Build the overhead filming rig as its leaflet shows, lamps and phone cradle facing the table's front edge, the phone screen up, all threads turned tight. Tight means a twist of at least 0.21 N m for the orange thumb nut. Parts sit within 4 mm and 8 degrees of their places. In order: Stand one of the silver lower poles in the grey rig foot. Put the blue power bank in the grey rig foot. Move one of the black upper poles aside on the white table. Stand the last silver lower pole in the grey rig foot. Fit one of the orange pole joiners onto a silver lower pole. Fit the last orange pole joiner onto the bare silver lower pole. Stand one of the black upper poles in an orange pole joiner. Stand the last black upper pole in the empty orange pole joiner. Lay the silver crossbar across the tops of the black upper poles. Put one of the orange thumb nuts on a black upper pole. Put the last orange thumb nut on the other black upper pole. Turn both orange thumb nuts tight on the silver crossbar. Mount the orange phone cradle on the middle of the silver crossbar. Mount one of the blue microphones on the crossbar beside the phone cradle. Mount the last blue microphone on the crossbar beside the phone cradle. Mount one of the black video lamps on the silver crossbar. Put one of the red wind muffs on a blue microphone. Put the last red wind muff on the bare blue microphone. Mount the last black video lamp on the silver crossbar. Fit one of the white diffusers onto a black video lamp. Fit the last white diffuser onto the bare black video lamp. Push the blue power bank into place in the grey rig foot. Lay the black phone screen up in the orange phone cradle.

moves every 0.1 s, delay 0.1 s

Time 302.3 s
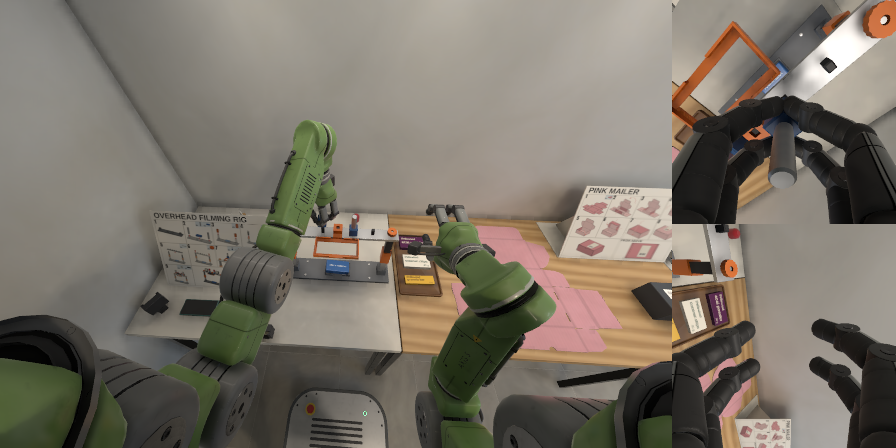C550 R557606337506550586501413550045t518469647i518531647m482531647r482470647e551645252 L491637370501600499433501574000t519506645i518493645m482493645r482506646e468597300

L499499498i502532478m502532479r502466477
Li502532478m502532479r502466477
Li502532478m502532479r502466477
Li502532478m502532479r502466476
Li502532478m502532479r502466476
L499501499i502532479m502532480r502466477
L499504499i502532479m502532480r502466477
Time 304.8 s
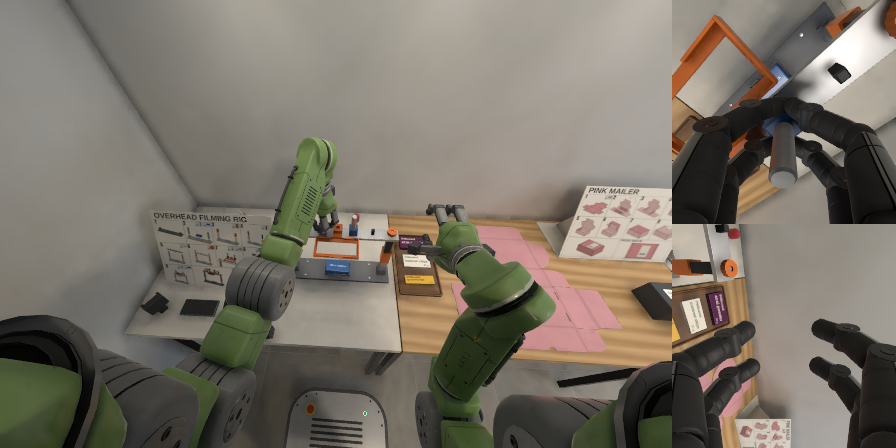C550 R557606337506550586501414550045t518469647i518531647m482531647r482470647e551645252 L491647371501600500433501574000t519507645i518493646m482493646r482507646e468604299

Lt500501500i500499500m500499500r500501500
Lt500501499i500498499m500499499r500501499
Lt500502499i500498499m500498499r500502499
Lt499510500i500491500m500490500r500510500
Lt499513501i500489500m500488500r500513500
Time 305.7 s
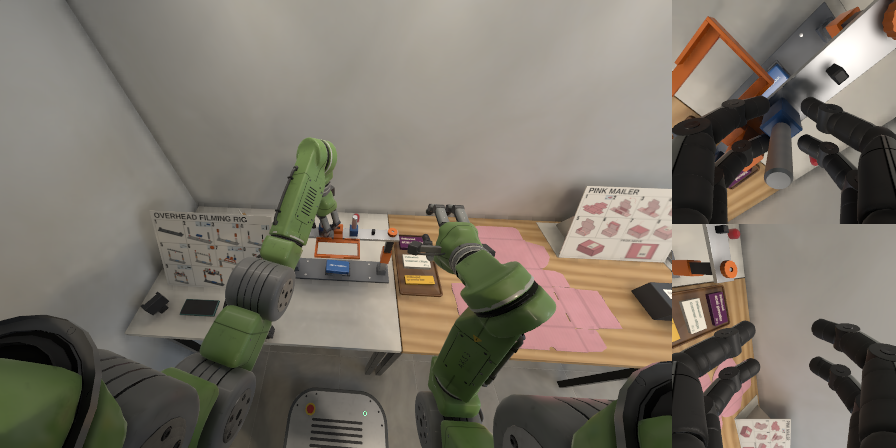C550 R557606337506550586501414550045t518469647i518531647m482531647r482470647e551645252 L491647371501600500433501574025t518521646i518480646m482483645r482521646e468604299

L501478499t500499500
L500469499m500500501r500499500
L497465499t500506500i500494500m500496500r500506500
L493465499t500511500i500489500m500491500r500511500
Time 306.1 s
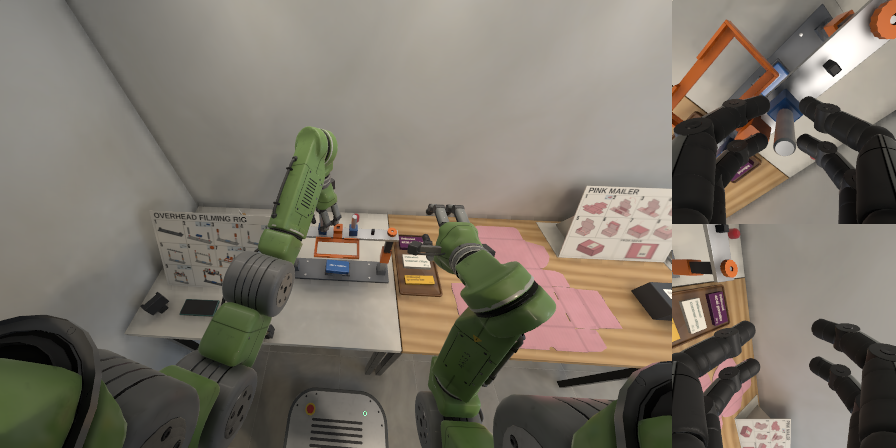C550 R557606337506550586501414550045t518469647i518531647m482531647r482470647e551645252 L491637370501600500433501574023t518519646i518480647m482478647r482520647e468596300

L482471501t500511500i500489500
L466480502500499500500
L454487503500498500500
L447490503500498500500
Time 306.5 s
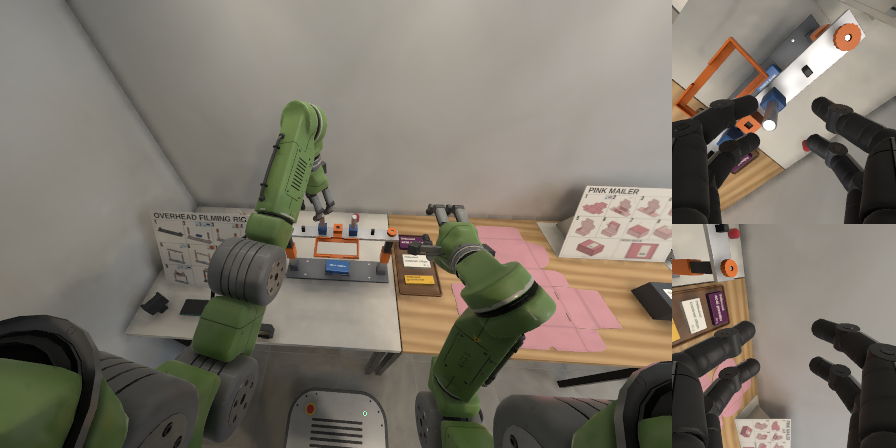C550 R557606337506550586501413550045t518469647i518531647m482531647r482470647e551645252 L480626372501600500432501573045t519531647i518470647m482470647r482530647e462588300

L445492503500498501500
L445493502500497501500e478497503
L447496501e479500503
L449500498500498500500e479500501
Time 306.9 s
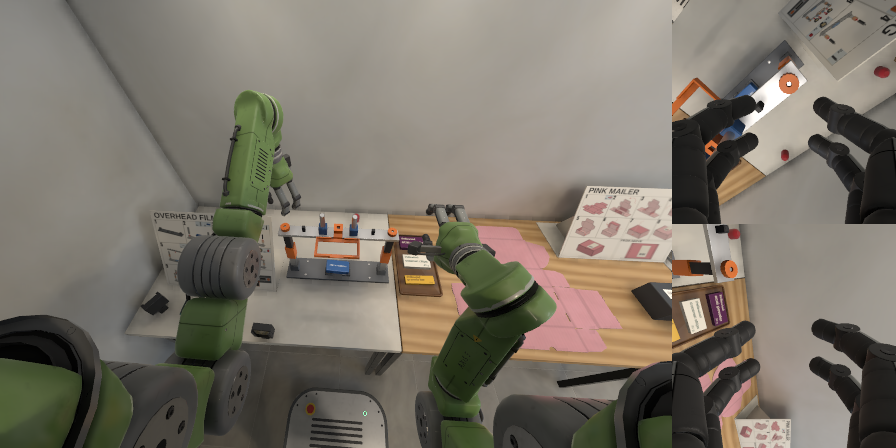C550 R557606337506550586501414550045t518469647i518531647m482531647r482470647e551645252 L457623373501600500429501571046t519531647i518469647m482469647r482531647e453586301

L450505495500498501500e480503498
L451510492500498501500e481508496
L454515488500497501500
L456520485
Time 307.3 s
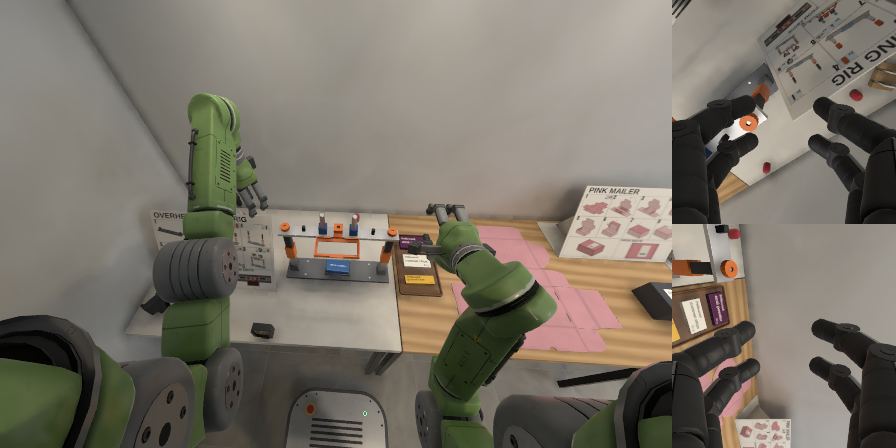C550 R557606337506550586501414550045t518469647i518531647m482531647r482470647e551645252 L436626371501600500427501569046t519531647i518469647m482469647r482531647e444589298

L457525483500498500500
L458528481500498500500
L459530480500498501500
L459530480500498501500
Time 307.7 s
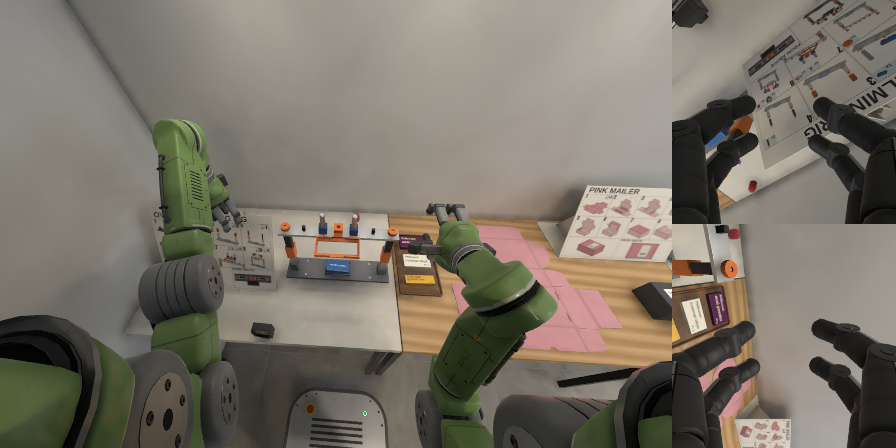C550 R557605337506550586501414550045t518469647i518531647m482531647r482470647e552645253 L417637364501600500425501566046t519531647i518469647m482469647r482531647e438598293

L459529480500497501500e487516488
L459529480
L459530479501498500500
L459530480501498500500
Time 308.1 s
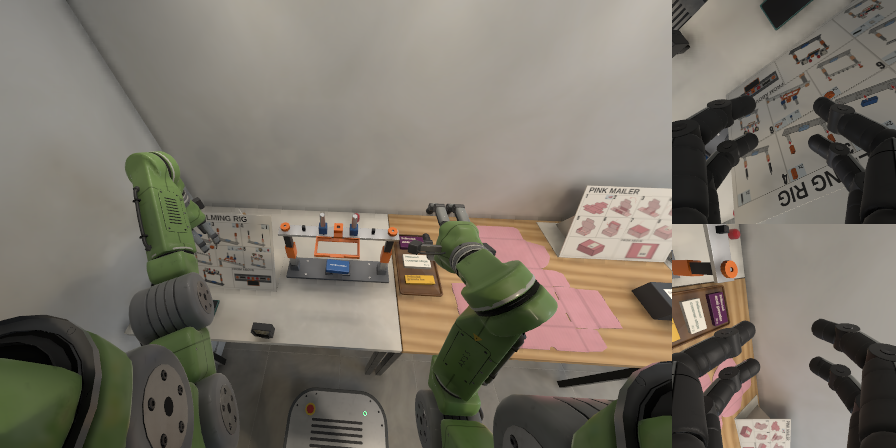C550 R557606337506550586501414550045t518469647i518531647m482531647r482470647e552645253 L399650356501600500423501564046t519531647i518469647m482469647r482531647e432605288

L459530480500497501500
L459529480
L459530480500498501500
L459529480501498501500
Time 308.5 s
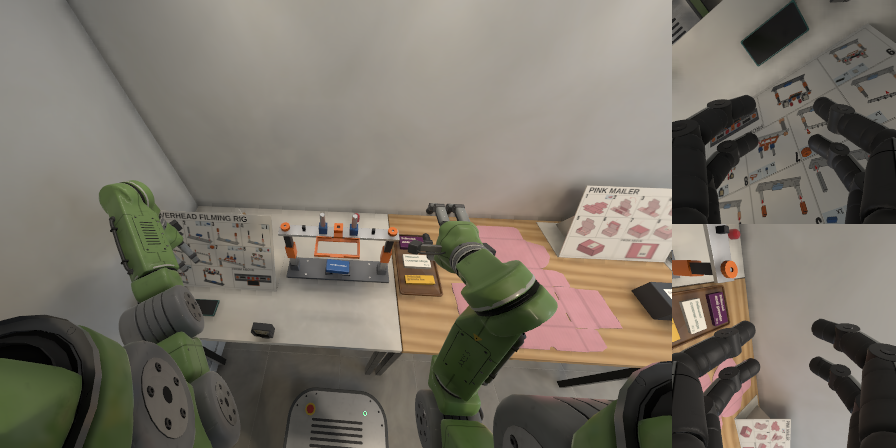C550 R557605337506550586501414550045t518469647i518531647m482531647r482470647e552645253 L381664348501600500421501561046t519531647i518469647m482469647r482531647e424611286

L459529479501498501500
L459529480500497501500
L459529480500497501500
L459530480
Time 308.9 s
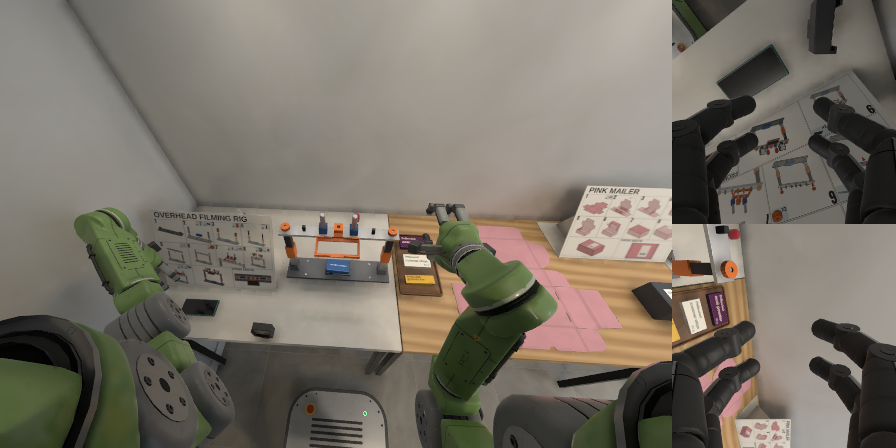C550 R557605337506550586501414550045t518469647i518531647m482531647r482470647e552645253 L362677340501600500419501558046t519531647i518469647m482469647r482531647e415615285

L462527482501498501500
L468522484
L477516488500499502500
L486510492500499501500
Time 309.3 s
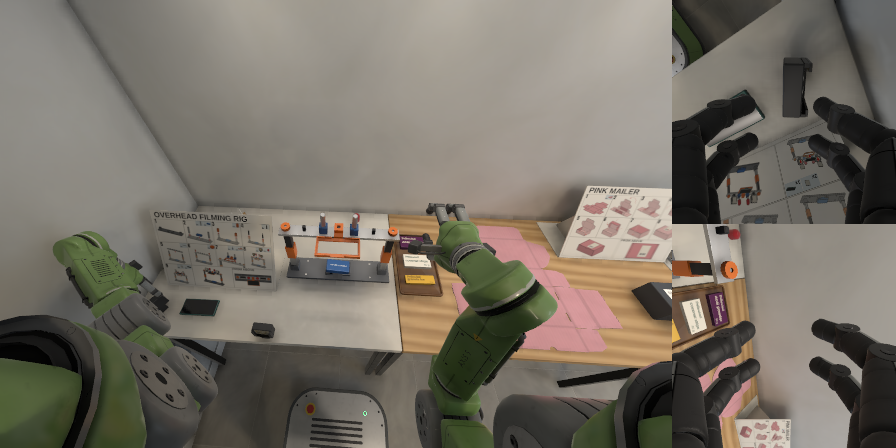C550 R557605337506550586501414550045t518469647i518531647m482531647r482470647e552645253 L347689332501600500417501556046t519531647i518469647m482469647r482531647e406615285

L493504496
hold
hold
L501498499500500501500
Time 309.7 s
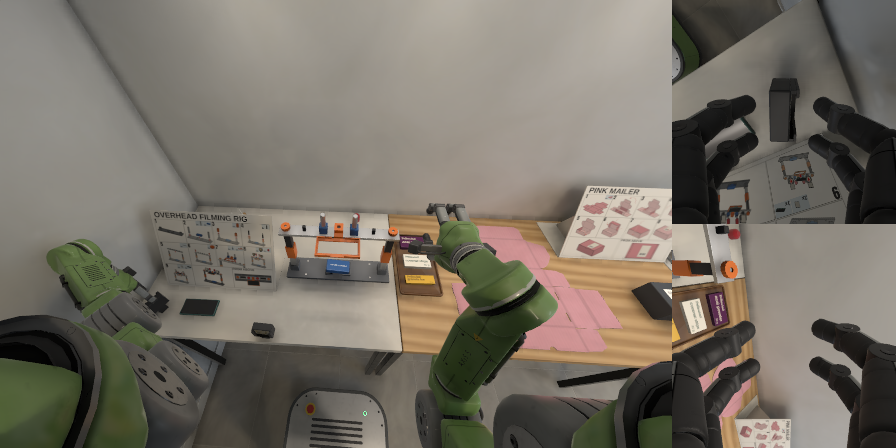C550 R557605337506550586501414550045t518469647i518531647m482531647r482470647e552645253 L344691331501600500417501556046t519531647i518469647m482469647r482531647e405615285

hold
hold
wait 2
L502499500
hold
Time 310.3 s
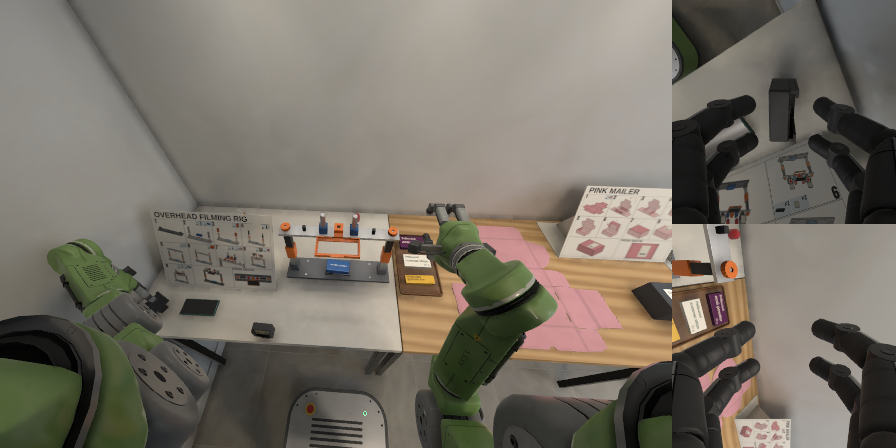C550 R557605337506550586501414550045t518469647i518531647m482531647r482470647e552645253 L344691331500600500417500556046t519531647i518469647m482469647r482531647e405615285

hold
hold
L502507498
L503515498
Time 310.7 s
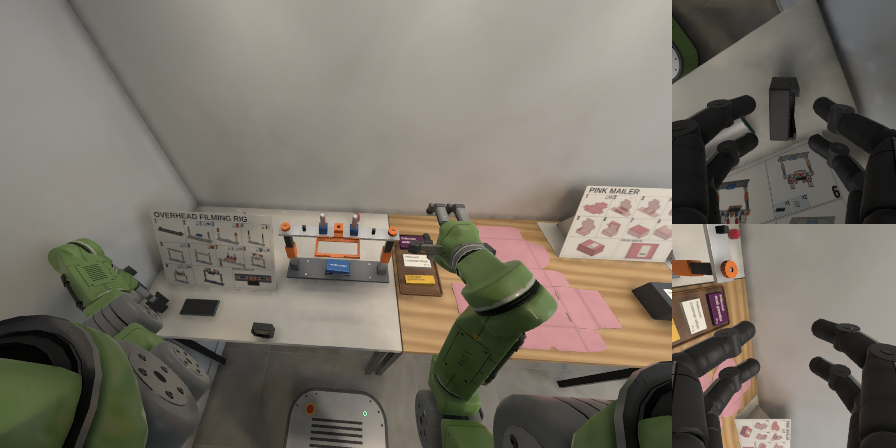C550 R557605337506550586501414550045t518469647i518531647m482531647r482470647e552645253 L344692331500600500417500556046t519531647i518469647m482469647r482531647e405616285

L503517498
L502516499
L501516499
L501514499
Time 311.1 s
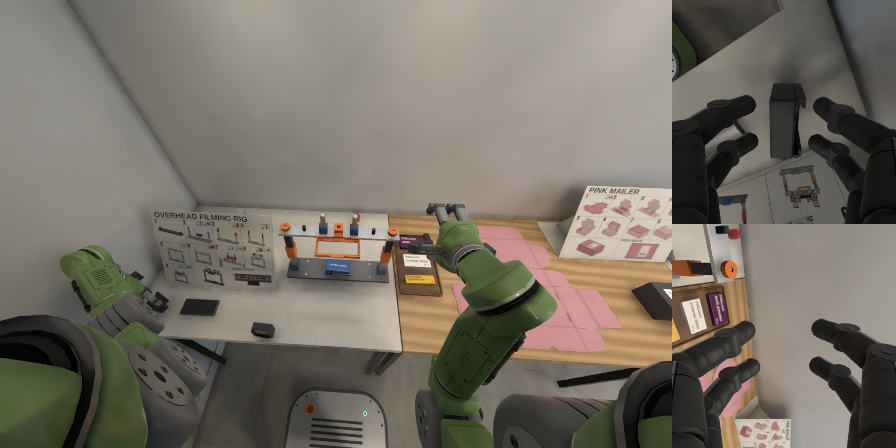C550 R557605337506550586501414550045t518469647i518531647m482531647r482470647e552645253 L345699331500600500417500556046t519531647i518469647m482469647r482531647e405617286

L501508499
hold
hold
Lt500497500i500503500m500504500r500497500
Lt500492500i500508500m500509500r500491500
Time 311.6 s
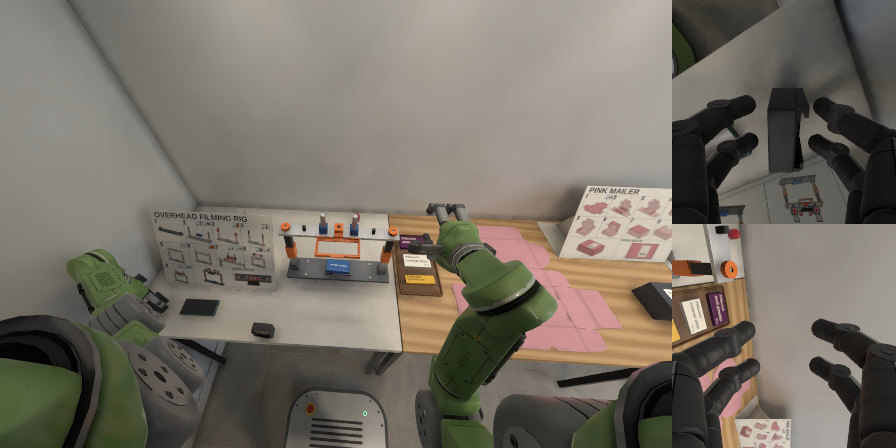C550 R557605337506550586501414550045t518469647i518531647m482531647r482470647e552645253 L345703331500600500417500556046t519531647i518469647m482469647r482531647e404618286

Lt500488500i500512500m500513500r500487500
Lt500488500i500512500m500513500r500487500
Lt500495500i500507500m500506500r500494500
Lt500499499i500502499m500502499r500498499
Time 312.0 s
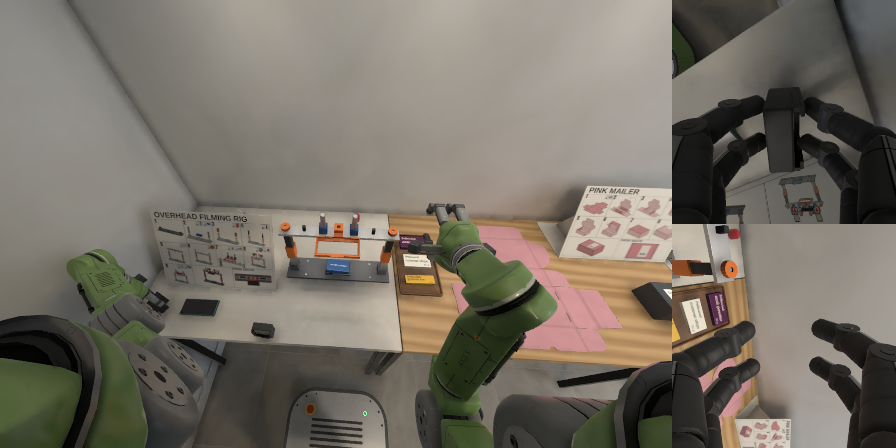C550 R557605337506550586501414550045t518469647i518531647m482531647r482470647e552645253 L345702331500600500417500556027t519521647i518478647m482481648r482518647e404618286

Lt500489496i500516494m500514494r500487494
Lt500479491i500528487m500527487r500474487
L501497499t500472487i500537481m500535481r500466481
L501491499i500536481r500468482
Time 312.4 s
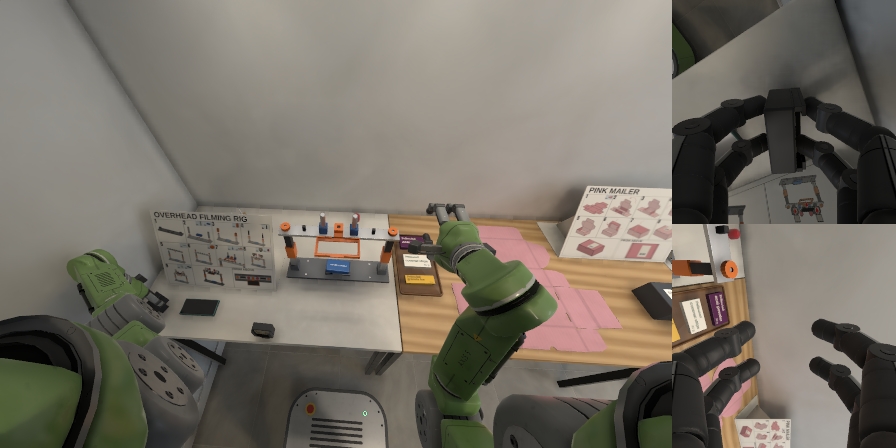C550 R557605337506550586501414550045t518469647i518531647m482531647r482470647e552645253 L345703331500600500417500556025t519521647i518480646m482483646r482516645e404618286

L501485499r500469483
L501481499
L501482499
L501488499
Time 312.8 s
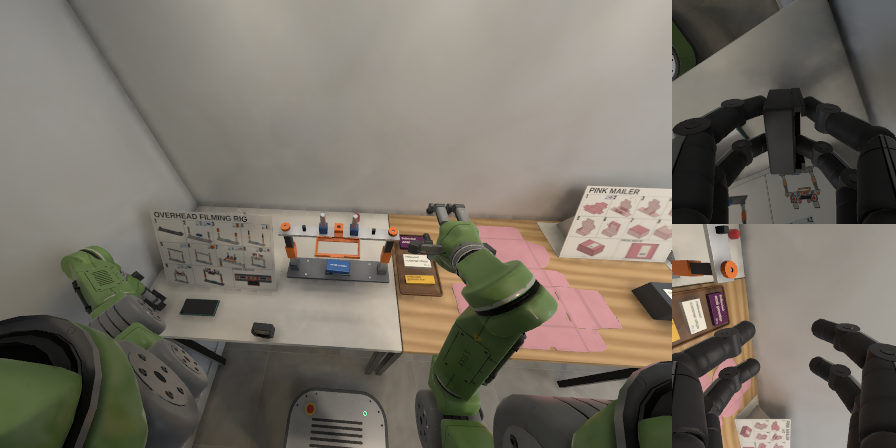C550 R557605337506550586501414550045t518469647i518531647m482531647r482470647e552645253 L345697331500600500417500556024t519520646i518480646m482483646r482515645e405617285

hold
hold
hold
L505489506502498501500
